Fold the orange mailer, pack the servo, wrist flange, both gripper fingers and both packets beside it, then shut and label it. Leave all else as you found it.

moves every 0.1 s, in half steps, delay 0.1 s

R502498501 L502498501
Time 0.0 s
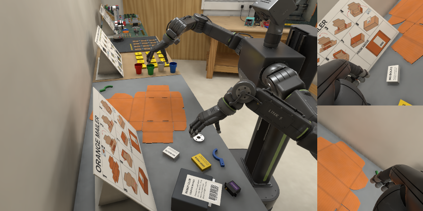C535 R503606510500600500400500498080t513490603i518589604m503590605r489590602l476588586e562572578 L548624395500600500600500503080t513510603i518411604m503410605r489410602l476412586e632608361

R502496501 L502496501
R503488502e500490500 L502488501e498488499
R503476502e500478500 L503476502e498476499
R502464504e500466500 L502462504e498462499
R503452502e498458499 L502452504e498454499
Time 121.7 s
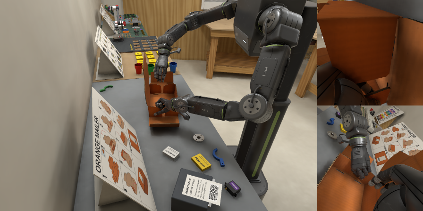C535 R510627511498599486478486403071t513499605i518581606m503585605r490583602l476584588e556573595 L500656466421561493509500400000t512469605i515461604m506462553r491463546l482465543e591604403

R503502603464530501500t500503500i500496500m500495500l500496502
R503502603464530501500t500503500i500495500m500495500r500495500l500494503
R503504603465530500500t500504500m500495500r500495500l501493503
R504504605464530501500i500496500m500495500r500495500l501496502
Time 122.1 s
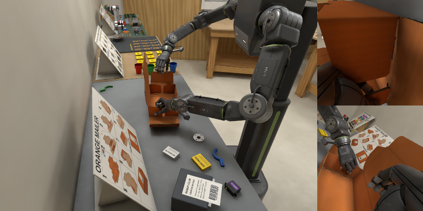C535 R511627528493593465461465415062t513502605i518576605m503578605r490577602l476579590e572575609 L500656466421561493509500400000t512470605i515461604m506462553r491463546l482465543e591604403

R502506604464530501500t500505500i500496500m500495500r500495500l500495501e589512535
R502506604466530503500i500495500m500495500r500495500l500495500e586518524
R502512597467528501500t500503500i500495500m500495500r500495500l500497500e582534508
R503536577473524502500t500503500i500495500m500495500r500496500l499500499e569558486
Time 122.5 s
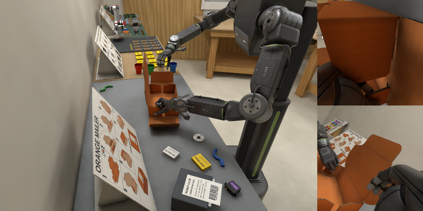C535 R512627546484584448448448432052t513507605i517571605m503572605r490570602l478570593e588578616 L500656466421561493509500400000t512470605i515461604m506462553r491463546l482465543e590604403

R502566550482516503500t500503500m500495500l499502498e551576466
R499586521490510501500t500503500m500497500e527580451
R499594497i500498500m500499500l500500498
R499584474t500508499i500495499m500498499
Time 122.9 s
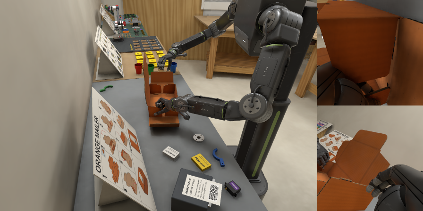C535 R512638554479577440443440444044t513510605i517567605m503567605r490567602l477570592e598589612 L500656466421561493509500400000t512470605i515461604m506462553r491463546l482465543e590604403

R500566458502500501500t500502500i501500500m500499500l500499500
R497534451505494508500i500502500
R497506451506488513500m500501500
R495486455511480521500
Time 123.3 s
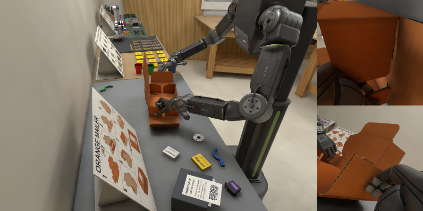C535 R512649547478577440445440442040t513513605i518566605m504566605r490567602l477569591e597598603 L500656466421561493509500400000t512470605i515461604m506462553r491463546l482465543e591604403

R493478458512476526500
R490478459512472531500
R491480457511470532500
R490484452511468532500e464502483
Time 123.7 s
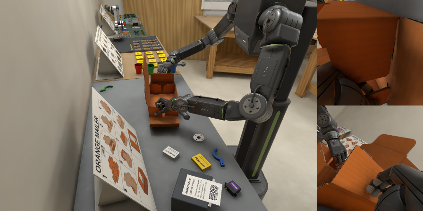C535 R511645540474577442465436431041t513513605i517566605m504567605r490567602l477569592e594600601 L500656466421561493509500400000t512470605i515461604m506462553r491463546l482465543e590604403

R490486447510468530500t500498499i501503500m500502500r500502500l500502500
R488488446506468529500
R486488447501468529500t500497500i501505500m500502500r500502500l500502500
R484492450500468531500t500497500i500506500m500502500r500502500l500502500
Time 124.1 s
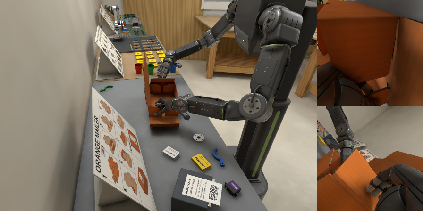C535 R509642531471575440492436424044t513511604i518568605m503568605r490569602l477571592e588600597 L500656466421561493509500400000t512470605i515461604m506462553r491463546l482465543e591604403

R483498455505470531500m500502500r500502500
R483506462512476531500t500498500i500504500m500502500r500502500l500502500
R485512470523484528500t500499500i500501500m500501500r500501500l500500501
R490518478531496521500l500499500
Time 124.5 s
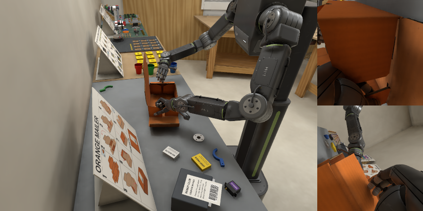C535 R507642523467571438518440422051t512508604i518574605m503571605r490571602l477573592e581602590 L500656466421561493509500400000t512470605i515461604m506462553r491463546l482465543e591604403

R493522484538506518500t500501500i500497500m500498500r500498500l500497500
R500524488538514514500t500506500m500499500r500495500l500495500
R502524492538520514500t501510500i500495500m500498500l500497500e504478533
R503524495536522515500t501511499i500494500m500498500l500497500
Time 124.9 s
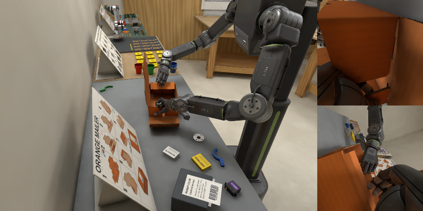C535 R506646521457579456520461410048t512510604i518573605m503570605r490568602l477569592e580601592 L500656466421561493509500400000t512470605i515461604m506462553r491463546l482465543e590604403

R505526496535522519500t501507500i500494500r500498500l500498500
R507530497532522520500i500493500m500497500r500497500l500497500
R507530497531522521500t501504500i500493500m500497500r500497500l500497500
R505530496530524523500t501504500i500494500m500496500r500496500l500497500e529528487
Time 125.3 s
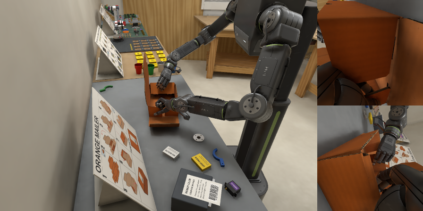C535 R506651521444581481510484402037t513517604i518567605m503567605r490564602l477566592e580597597 L500656466421561493509500400000t512470605i515461604m506462553r491463546l482465543e590604403

R504530498529524522500t500505499m500497500r500496500l500497500e549552469
R501522503525520517500t500507499i500495500m500496500l500497500
R497514510519516511500t501508499i500495500m500496500r500497500l500497500
R494508510514512508500t501508498i500494499l500497500
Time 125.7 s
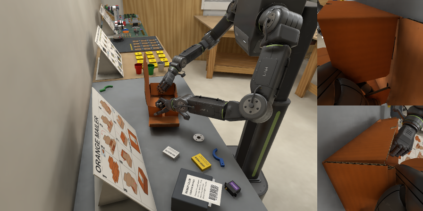C535 R507655522433574501498500400028t512522604i518563605m504562605r490560602l477562592e586603594 L500656466421561493509500400000t512469605i515461604m506462553r491463546l482465543e590604403

R494508510510510506500t501508498i500493499m500496499r500497500l500497500
R495506509507508504500t501507498i500491498m500496499r500497500l500497500
R494504506t501506499i499490498m500495499
Rt501507499i499489498m500495499
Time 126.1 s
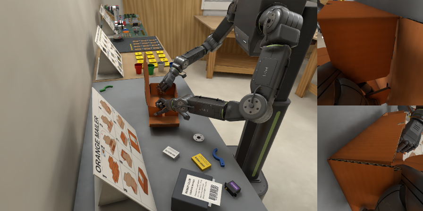C535 R506655523431572509493505400020t513528602i518562605m504560605r490557602l477558592e590606591 L500656466421561493509500400000t512469605i515461604m506462553r492463546l482465543e590604403

Rt501508498i499488498m500494499r500498500l500499500
R495502504t501509497i499487497l500498500
Rt501511496i499486497m500493498r500497500
Rt502512496m500493498r500496499
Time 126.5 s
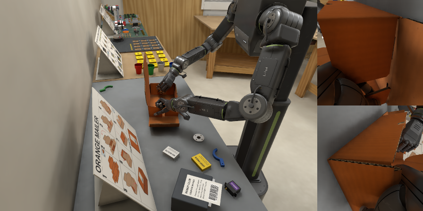C535 R506655523431572509493506400018t512529603i518560605m504558605r490556603l477557592e590607590 L500656466421561493509500400000t512469605i515461604m506462553r492463546l482465543e590604403

Rt502513496i499486497m500493498r500495498l500499500
R495500504t502514495i499485496m500492498
Rt502516494l500499500
Rt503517493i499484495m500491497l500499500
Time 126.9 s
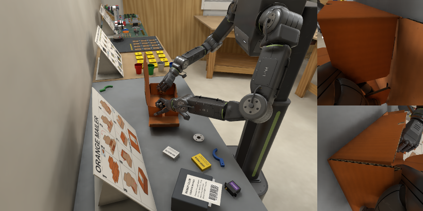C535 R506655523431572509493506400016t512529603i518559605m503557605r489554602l477555592e590607590 L500656466421561493509500400000t512469605i515461604m506462553r492463546l482465543e590604403

R495500504
Rt503519493i500483495m500491497l500499500 L497516498499500506500
Rt503520492i500482495m500490497
Rt503521491i499481494m501490496l500499500
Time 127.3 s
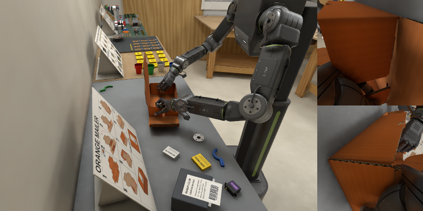C535 R506655523431572509493506400015t512530603i518558605m503557605r489554602l477554592e590606590 L500656466421561494509500400000t512469605i515461604m506462553r492463546l482465543e590604403

Rt503522490i498481494m501489496l500499500
Rt504523489i498481493l500499500
Rt504524489i499480493m500489496r501496499
Rt504525488l500499500
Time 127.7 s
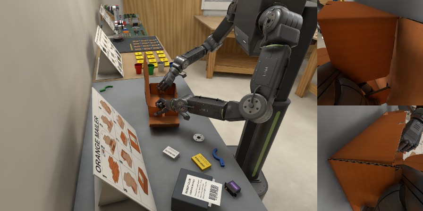C535 R506655523431572510492506400013t512530603i517557605m504556605r489554602l477553592e590607590 L500656466421561494508500400000t512469605i515461604m506462553r492463546l482465543e590604403

Lt502480492i503516492r500500501
Lt500499500i500501500r500500501
Lt500501500i500499500r500500501
Lt500501500i500499500r500500501
